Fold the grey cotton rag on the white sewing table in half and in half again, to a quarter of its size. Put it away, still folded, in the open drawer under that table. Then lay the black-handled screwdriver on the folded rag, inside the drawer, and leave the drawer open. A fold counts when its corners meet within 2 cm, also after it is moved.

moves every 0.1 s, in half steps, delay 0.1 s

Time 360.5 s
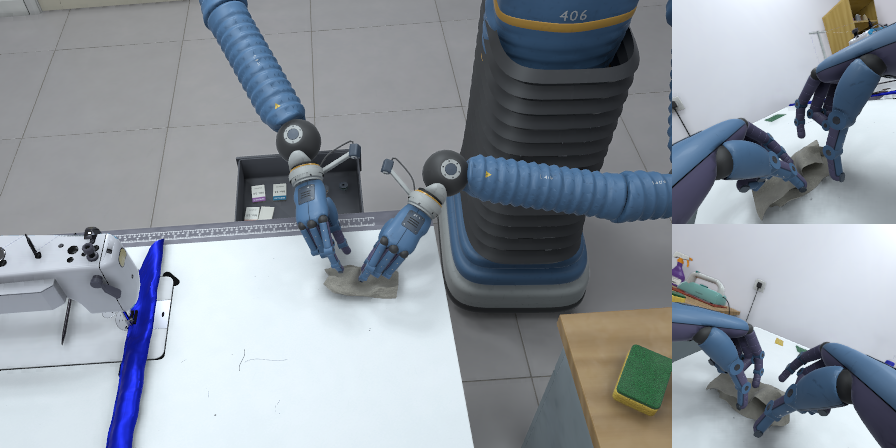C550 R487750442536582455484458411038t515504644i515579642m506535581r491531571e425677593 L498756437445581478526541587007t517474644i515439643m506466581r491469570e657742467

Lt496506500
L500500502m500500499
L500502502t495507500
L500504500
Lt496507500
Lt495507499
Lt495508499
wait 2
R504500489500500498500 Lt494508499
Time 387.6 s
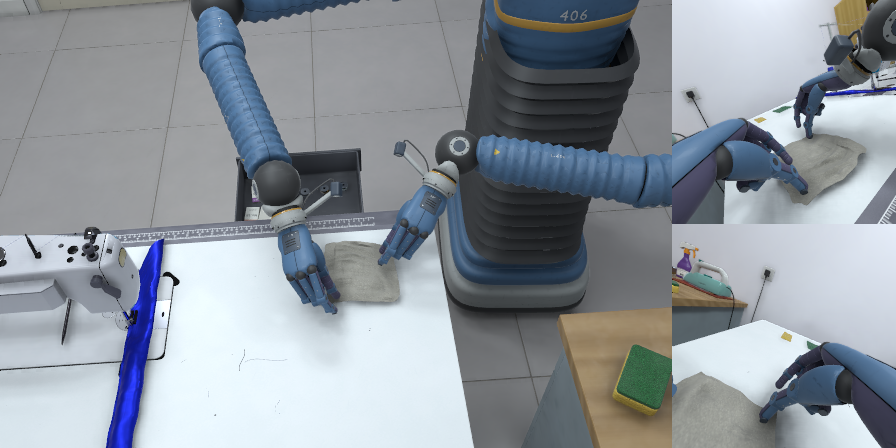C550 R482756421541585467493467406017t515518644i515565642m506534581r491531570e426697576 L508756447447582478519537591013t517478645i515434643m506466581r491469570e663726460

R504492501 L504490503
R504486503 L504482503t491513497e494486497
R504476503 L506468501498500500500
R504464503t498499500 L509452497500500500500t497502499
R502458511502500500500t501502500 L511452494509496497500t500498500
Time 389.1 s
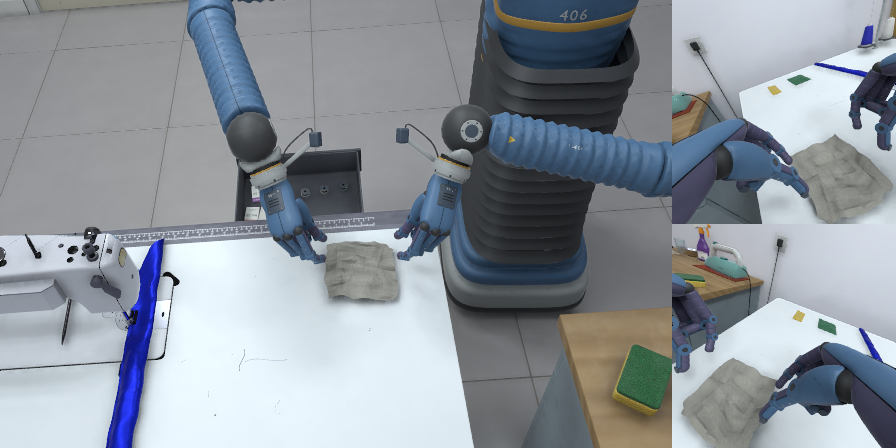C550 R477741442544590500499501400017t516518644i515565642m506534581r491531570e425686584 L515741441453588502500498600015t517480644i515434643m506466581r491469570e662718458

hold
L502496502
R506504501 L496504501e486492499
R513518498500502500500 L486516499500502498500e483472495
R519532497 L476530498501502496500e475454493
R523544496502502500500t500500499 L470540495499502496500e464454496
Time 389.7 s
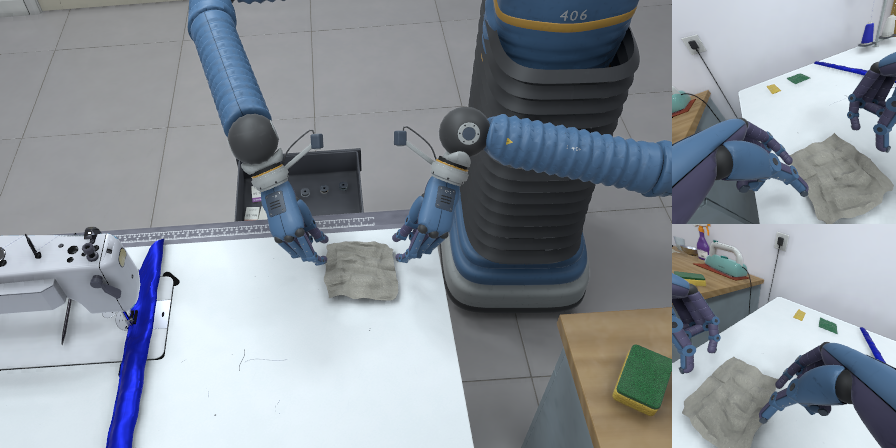C550 R478743441544590501499501400017t516518644i515565642m506534581r491531570e425687583 L514743441454589502501498600014t517479644i515434643m506465581r491469570e661716457

R521546496 L472542495499502496500m500500501e465478502
R516540499500502500500 L482540497e471506505
R510530500 L490532498e479516506
R508526501t499497499 L496528501500500500500
R504516501500500500500 L500516502
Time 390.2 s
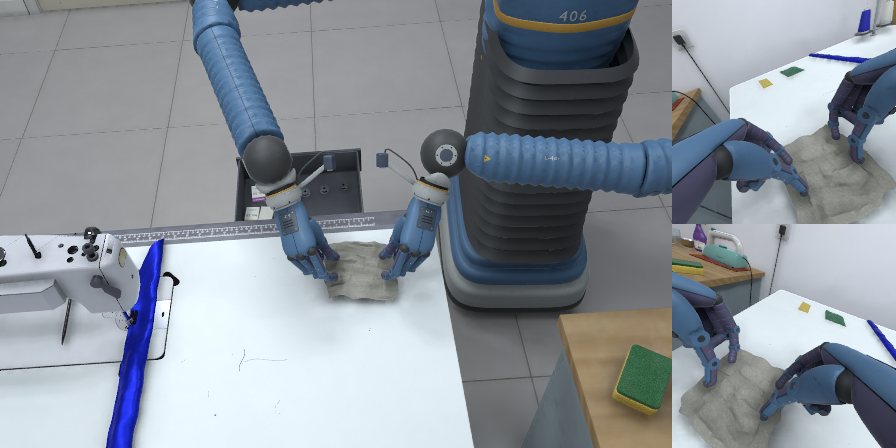C550 R483755440544590501498502400014t516521644i515565642m506535581r491531570e425691580 L507755440456590502502499600014t517479644i515434643m506465582r491469570e656711457

L502508502
R502498502
Rt499497500
hold
R502498500 Lm500500499
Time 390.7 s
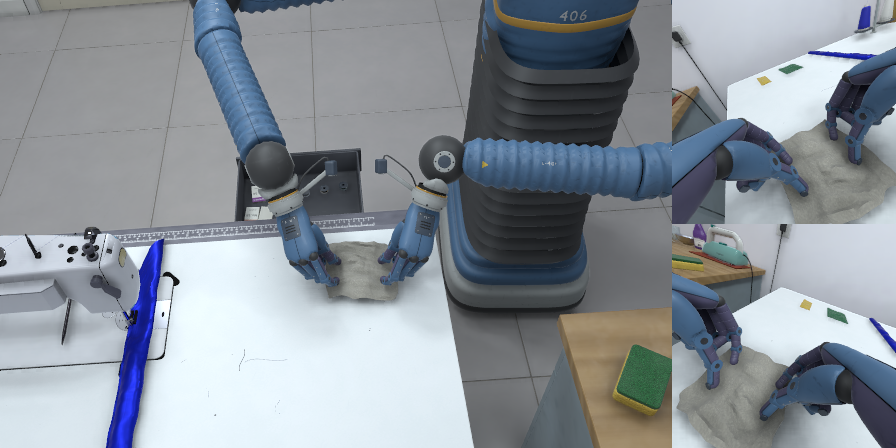C550 R483758440544590501498502400015t516520644i515565642m506535581r491531570e425692580 L507758440456590502502498600014t517479644i515434643m506465582r491469570e655712458

Rt499499500 L500500502
R504500503 L500502502t498503500
R504500503t498499500 L500502502
R504500503 L500504502t498503500
Rt497499500 Lt498503500
Lt497503500
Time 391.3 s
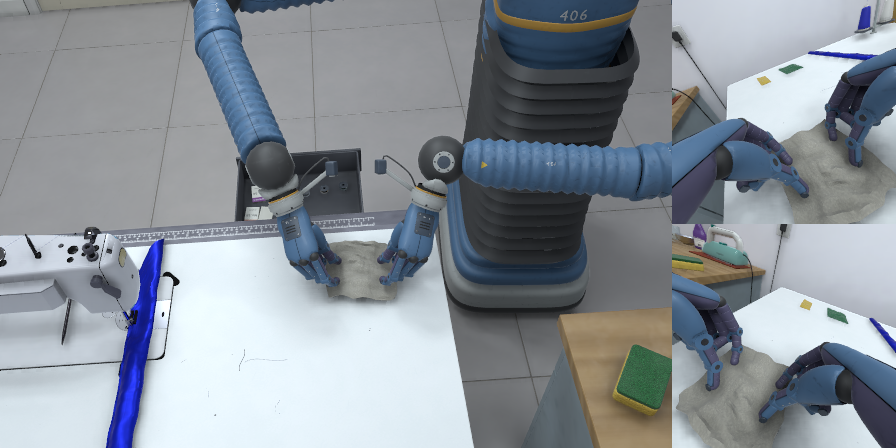C550 R483758440544590501498502400017t516518645i515565642m506534581r491531570e425692580 L507758440456590502502499600016t517481645i515435642m506466581r491469570e655713458

hold
Lt496502500
Rt498503500i499497500 Lt498497500i500504500
R504502501t499505500i500496500 L502502502t498496500i500505500
Ri500495500 Li500505500
Rt499505500i500496500 Lt498495500i499505500
Rt499505500i500496500 Li499505500
Rt498505500i499496500 Lt498495500i500505500
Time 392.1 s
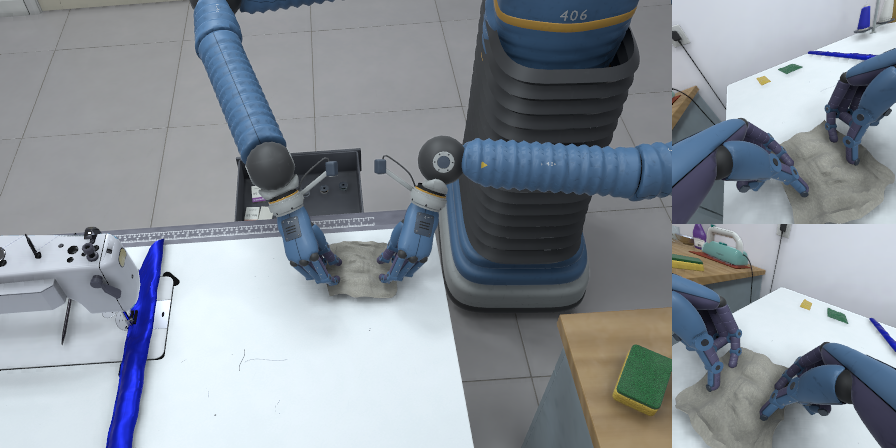C550 R483758440544590501498502400011t516521645i515561642m506535581r491531570e425692580 L507758440456590502502498600011t517479645i515440642m506466581r491469570e655713458

Ri499496500 L502504502t498495500i500506500
Rt498505499i500496500 Li500506500
Ri500495500 Lt498495500i500506500
Rt498505499 Li500506500
Rt498505499i500496500 L502502500t498495500i500505500
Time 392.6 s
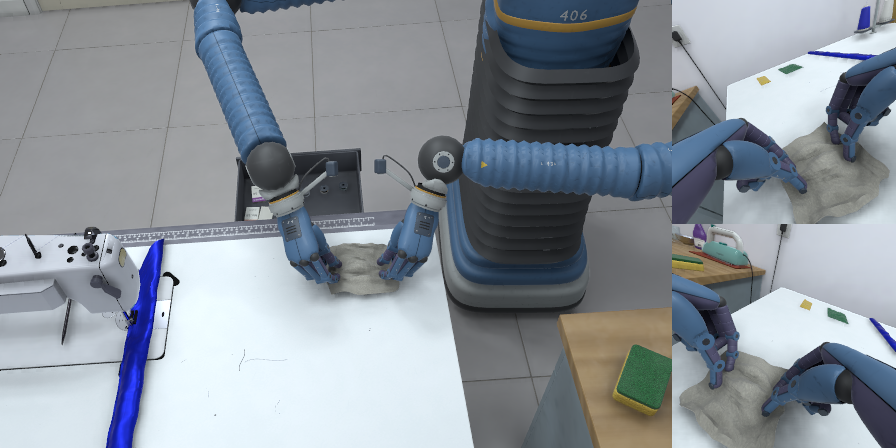C550 R483758440544590501498502400003t517527644i515555642m506535581r491531570e425692579 L507758440456590502502498600003t517475645i515449642m506465581r491469570e655713458

Rt498505499i500496500 Li500505500
Rt498505499i500496500 Li500506500
Rt498505499i499496500 L502504502t498496500i500506500
Rt498505499i499496500
Rt498505499i500495500 L502504502i500502499
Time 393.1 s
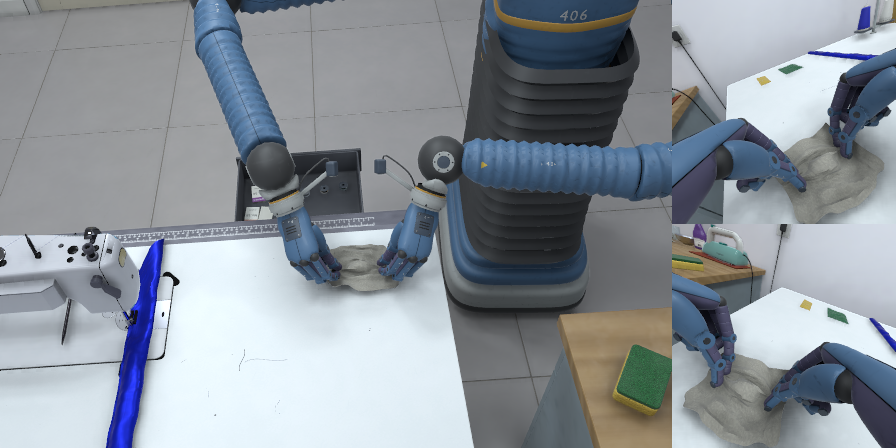C550 R483758440544590501498502400000t517533644i515550642m506535581r491531570e425692579 L507758440456590502502498600000t516474645i515456643m506465581r491469570e655713458

R504504503t499503500i501497499 Lt499499500i501503499
Rt499509499i501492496m500499497r500500498 Lt499494500i501508497m500501498r500499499
R503504505t499515499i502488494m500500496r500500496 Lt499488500i502512494m501500496r500499496
R501502504t499516498i502486494 Lt499485500i502514493
Rm500500496r500501496 L502502500m500500496r500499496
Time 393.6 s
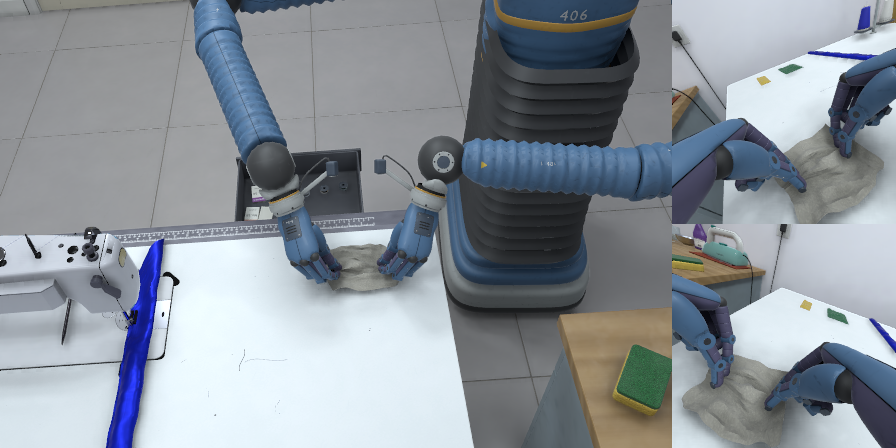C550 R483758440544590500498502400000t516533644i515549642m506536579r491532567e425692580 L507758440456590502502498600000t516474644i515459642m506465579r491468567e655713458

Rr500501496 Lm500500496r500499496
Rm500500496
Rr500501497 Lm501500496r500499497
Rm500500496r500501497 Lr500499497
Rr500501497 Lr500499497
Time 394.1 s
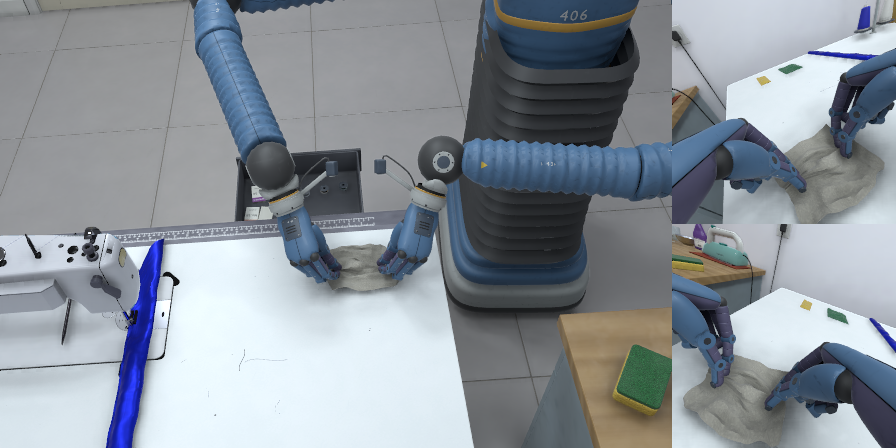C550 R483758440544590500498502400000t516533644i515549642m506537578r491533562e425692580 L507758440456590502502498600000t516474645i515459642m506465577r491466562e655713458

Rr500501497 Lm500500496r500499497
R504494503m500500496r500501498 L502492502r500499498
R502476502r500502498 L504474503r500498498
R501452504 L504452503m501500496r500499499
R503432509t500511499i502490496 L505432507e495466495
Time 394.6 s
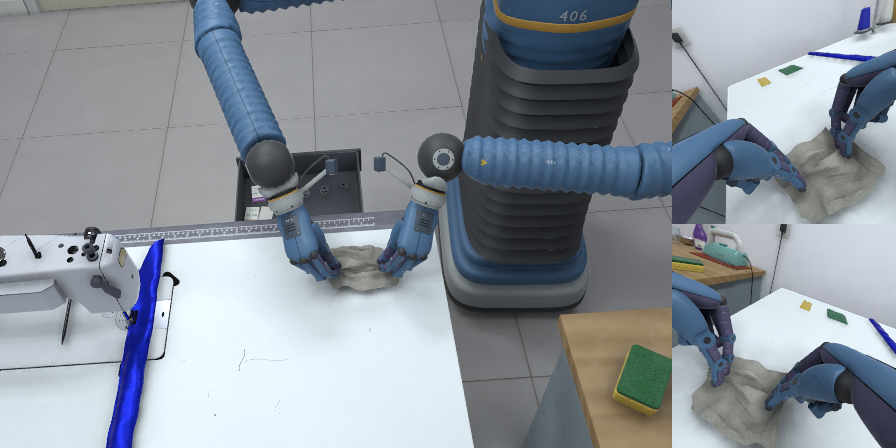C550 R483755440544590501498502400000t516533644i515549642m506537576r491535558e425692580 L507755440457590502502498600000t516474645i515459643m506465576r491464558e655712458

R506430523506500501500t499507499i501493497m500500496 L508432524506500501500e495464495
R510442545514498501500r500499501 L512444549516500501500e497454493
R514464568524496500500r500499502 L516466572525498498500m500500496e497462495
R517484586531496499500t500509500i502492497 L518484591531496499500e499466496
R519496597535496500500t500511499i502491496m501500496 L518498603533496500500e498476498
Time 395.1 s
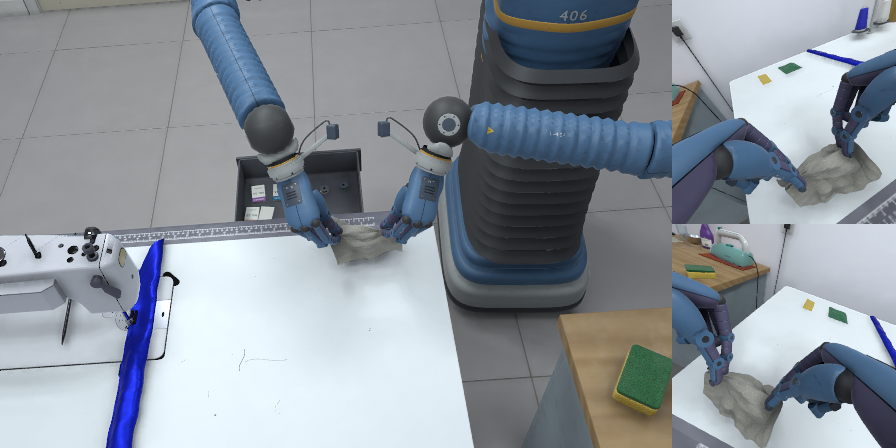C550 R485742452544589513499514401000t516533644i515549642m506537575r491535559e425686585 L509742452456589513501485599000t516474645i515459643m506465575r491464558e656702456

R520502603536496500500t500512499i502489495r500501499 L520502605535498500500m501500496e496504501
R520502601535496500500t499514499i501488495 L520504603535498500500e500500500
R520502595533496500500t499515498i502487494m500500496 L519506599533498500500e498494500
R516500580528496501500t500516498i503486494 L515502584529498499500m500500496e496504501
R512502559522496500500 L511500561520500500500
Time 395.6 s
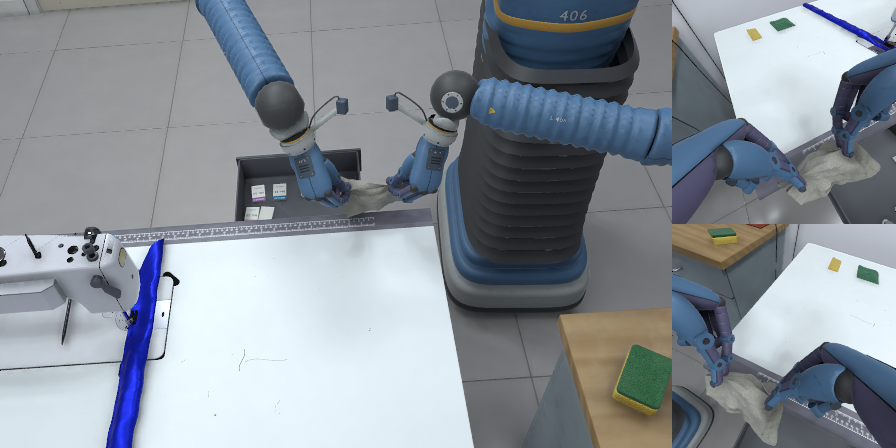C550 R490743479543581539502543410000t516534644i515548642m506537574r491536558e425677594 L514743480455581537498457590000t516474645i515459643m506465574r491464558e658698455

R508502536514498501500i502486494 L508500536513500498500
R505498515t499513499i501488495m500500496 L505498515506500499500m501500496
R503496505t498509500i500492497
Rt498507499i500493497
Rr500499501
Rm501499497 Lm500500496
